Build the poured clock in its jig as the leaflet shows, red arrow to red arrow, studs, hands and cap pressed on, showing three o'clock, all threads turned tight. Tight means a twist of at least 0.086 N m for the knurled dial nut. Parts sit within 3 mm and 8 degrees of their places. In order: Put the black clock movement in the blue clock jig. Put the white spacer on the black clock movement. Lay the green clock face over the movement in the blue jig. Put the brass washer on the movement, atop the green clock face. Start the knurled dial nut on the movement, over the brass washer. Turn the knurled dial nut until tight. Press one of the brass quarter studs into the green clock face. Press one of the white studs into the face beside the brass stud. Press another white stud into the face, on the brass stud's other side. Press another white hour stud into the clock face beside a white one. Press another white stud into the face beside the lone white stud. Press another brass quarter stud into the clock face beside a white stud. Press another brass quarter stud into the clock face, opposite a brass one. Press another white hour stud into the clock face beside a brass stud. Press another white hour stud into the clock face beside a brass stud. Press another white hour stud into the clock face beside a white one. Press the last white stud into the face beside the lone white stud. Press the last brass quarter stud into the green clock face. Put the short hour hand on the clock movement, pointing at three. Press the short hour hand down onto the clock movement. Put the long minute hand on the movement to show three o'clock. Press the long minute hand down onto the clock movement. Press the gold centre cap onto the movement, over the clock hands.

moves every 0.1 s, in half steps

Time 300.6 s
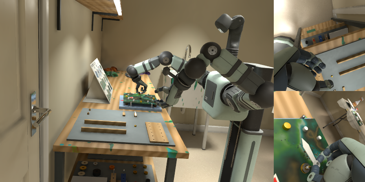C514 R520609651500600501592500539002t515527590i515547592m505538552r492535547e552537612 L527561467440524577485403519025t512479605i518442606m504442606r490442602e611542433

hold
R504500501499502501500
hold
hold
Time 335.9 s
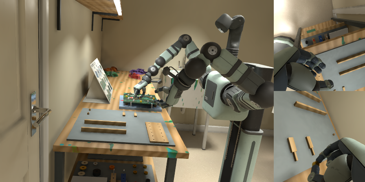C514 R516603604500600500417500444002t515528590i515547592m506538553r491536547e584508640 L527561467440524577485403519025t512479605i518442606m504442606r490442602e611542433

R509500606500490500500
R508498607500490500500
R508498607501492499500
R509500606501492499500
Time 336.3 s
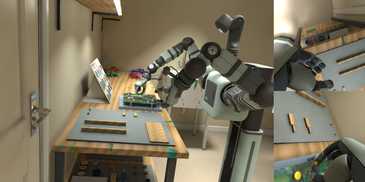C514 R517603627500600500422500438002t515528590i515547592m506538553r491536547e592513653 L527561467440524577485403519025t512479605i518442606m504442606r490442602e611542433

R509500606500490500500
R508502599500490500500
R509508589501492499500
R507514566501494499500
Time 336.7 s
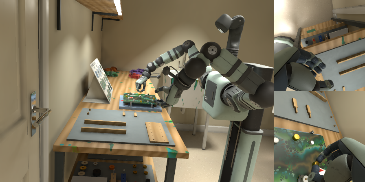C514 R519605648500600500426500433002t515528590i515547592m506538553r491536547e595518660 L527561467440524577485403519025t512479605i518442606m504442606r490442602e611542433

R505518545
R502512521501498501500
R502504507
R503500500
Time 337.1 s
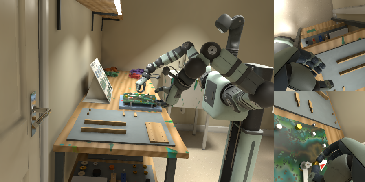C514 R519607652500600500427500432002t515528590i515547592m506538553r491536547e595520662 L527561467440524577485403519025t512479605i518442606m504442606r490442602e611542433

hold
hold
R504502496
R505506491
R505510494
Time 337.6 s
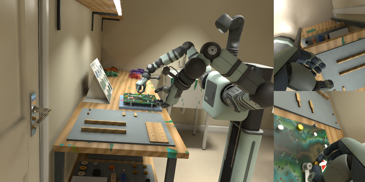C514 R519608651500600500427500432002t515528590i515547592m506538553r491536547e595520662 L527561467440524577485403519025t512479605i518442606m504442606r490442602e611542433

R503512500
R501510501
R500506500
hold
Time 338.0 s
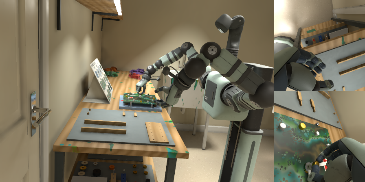C514 R519610651500600500427500432002t515528590i515547592m506538553r491536547e594521662 L527561467440524577485403519025t512479605i518442606m504442606r490442602e611542433

R500502500
hold
R500502500
hold
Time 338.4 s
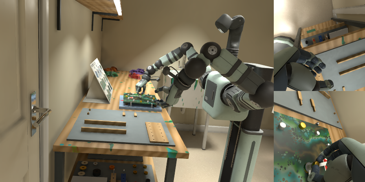C514 R519611651500600500427500432002t515528590i515547592m506538553r491536547e593521662 L527561467440524577485403519025t512479605i518442606m504442606r490442602e611542433

hold
hold
R501498501
R501496501
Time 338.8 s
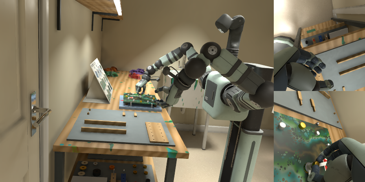C514 R519611651500600500427500432002t515528590i515547592m506538553r491536547e593521662 L527561467440524577485403519025t512479605i518442606m504442606r490442602e611542433

hold
R501496501
R501498501
R500502500
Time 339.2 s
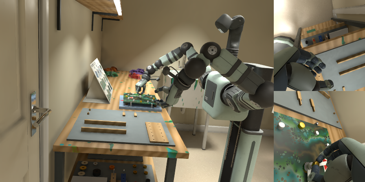C514 R519610651500600500427500432002t515528590i515547592m506538553r491536547e593521662 L527561467440524577485403519025t512479605i518442606m504442606r490442602e611542433

hold
R500502500
hold
hold
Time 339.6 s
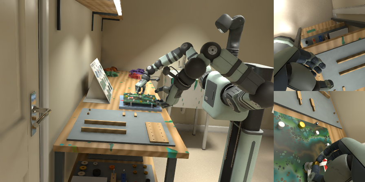C514 R519611651500600500427500432002t515528590i515547592m506538553r491536547e593522662 L527561467440524577485403519025t512479605i518442606m504442606r490442602e611542433

R503502500
hold
hold
R503498500
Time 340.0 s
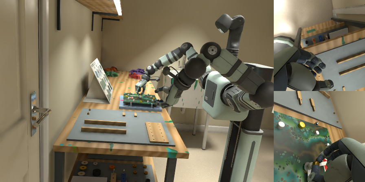C514 R519611651500600500427500432002t515528590i515547592m506538553r491536547e593522662 L527561467440524577485403519025t512479605i518442606m504442606r490442602e611542433

R503496500
R503496500
hold
R504500501
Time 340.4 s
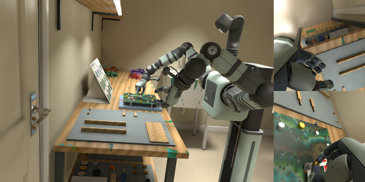C514 R519610651500600500427500432002t515528590i515547592m506538553r491536547e593521662 L527561467440524577485403519025t512479605i518442606m504442606r490442602e611542433

hold
R503502500
hold
Rt501506498i501493496
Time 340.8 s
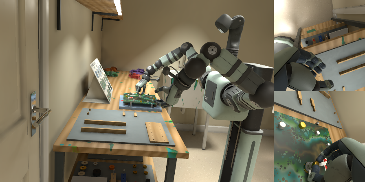C514 R519611651500600500427500432002t515528590i515547592m506538553r491536547e593521662 L527561467440524577485403519025t512479605i518442606m504442606r490442602e611542433

R501500501
hold
hold
hold
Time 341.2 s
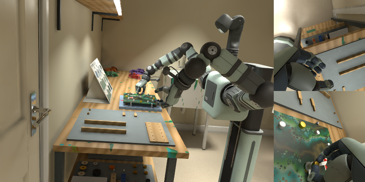C514 R519611651500600500427500432002t515528590i515547592m506538553r491536547e593522662 L527561467440524577485403519025t512479605i518442606m504442606r490442602e611542433

hold
R503500500
R504500498
hold
hold
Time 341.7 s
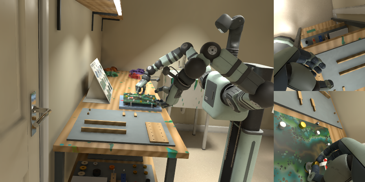C514 R519611651500600500427500432002t515528590i515547592m506538553r491536547e593521662 L527561467440524577485403519025t512479605i518442606m504442606r490442602e611542433

Rt501508497i502491495r500500501
R503502500t502515492i503485489m500499501
R503506500t503522486i505479483
R504510498
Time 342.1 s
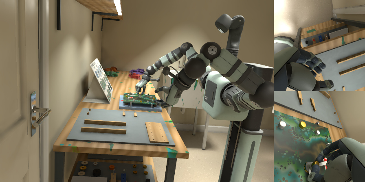C514 R519611651500600500427500432001t515528590i516547592m506537553r491536547e593522662 L527561467440524577485403519025t512479605i518442606m504442606r490442602e611542433

R504512498i505478482
R503514500m500501499
Rt504522487r500500499
hold
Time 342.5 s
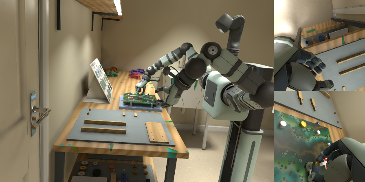C514 R519612651499600501427500432002t514528590i515548592m506538553r491536547e593522662 L527561467440524577485403519025t512479605i518442606m504442606r490442602e610542433

R503506500
R503500500
hold
R504500498
hold
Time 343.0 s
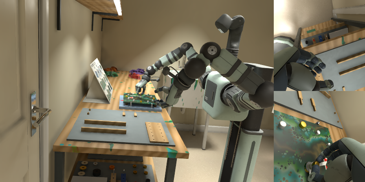C514 R519611651500600500427500432002t514528590i515547593m506538553r491536547e593522662 L527561467440524577485403519025t512479605i518442606m504442606r490442602e610542433

hold
Rt502512494i503487492
R504498498t500500499i500499500
Rt500499500i500501500
R503498500
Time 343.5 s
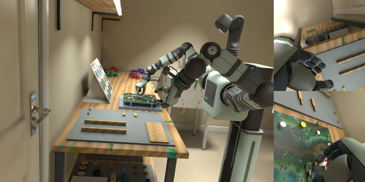C514 R519611651500600500427500432003t514527590i515548593m506538553r491536547e593521662 L527561467440524577485403519025t512479605i518442606m504442606r490442602e611542433

Rt500499500i500501499
R501494501
R503480500t500497500i499503500
R503462500t500493501i499508500m500499503r500499503e515488498
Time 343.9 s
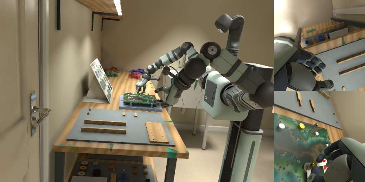C514 R519608651500600500427500432006t514525590i515551592m506538553r491536547e594520662 L527561467440524577485403519025t512479605i518442606m504442606r490442602e611542433

R503440500500502500500t500491501i499510499m500500505r500499504
R509424502500504500500t500490501i499511499m500500505r500499504
R529426507500512500500t499490500i499511499m499500505r500499505e537450468
R546436512500520500500t499490501i499510500m499499504e522426428
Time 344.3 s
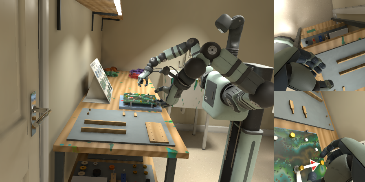C514 R523594652500600500423500437025t513513591i513564591m505537559r491535552e601513658 L527561467440524577485403519025t512479605i518442606m504442606r490442602e611542433

R559442516500526500500t498494500i499506500m500499504r500499504e505418399
R570448518500532500500t500498499e500430392
R578454522499538501500e504448398
R580456524497538500500e505462408
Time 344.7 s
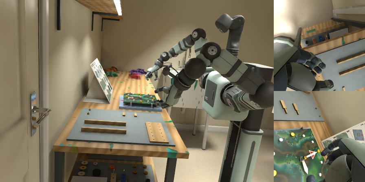C514 R539582656500600500409500459030t513510591i513569591m505537562r491534555e603497635 L527561467440524577485403519025t512479605i518442606m504442606r490442602e611542433

R576458523499534499500e506474425
R566466519500530500500e506482440
R549476515500522500500e504490460
R523490507499510499500e499496483
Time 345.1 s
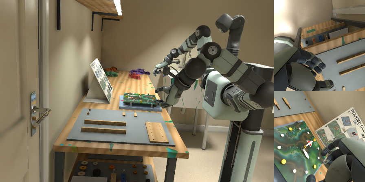C514 R551576660499600500403500478030t513510591i513569591m506537562r491534555e605493622 L527561467440524577485403519025t512479605i518442606m504442606r490442602e611542433

hold
hold
hold
hold
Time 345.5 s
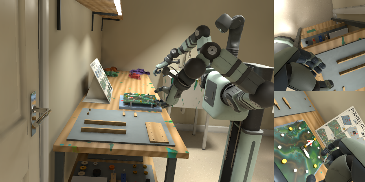C514 R551576660500600500403500478030t513510591i513569591m506537562r491534555e605493621 L527561467440524577485403519025t512479605i518442606m504442606r490442602e610542433

hold
hold
hold
hold
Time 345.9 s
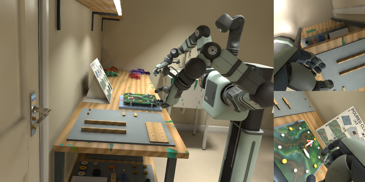C514 R551576660500600500403500478030t513510591i513569591m506537562r491534555e605493621 L527561467440524577485403519025t512479605i518442606m504442606r490442602e611542433

hold
R503498503
hold
hold
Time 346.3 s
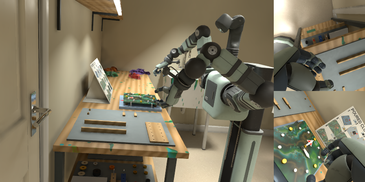C514 R551576660500600500403500478030t513510591i513569591m506537562r491534555e605493621 L527561467440524577485403519025t512479605i518442606m504442606r490442602e611542433

done
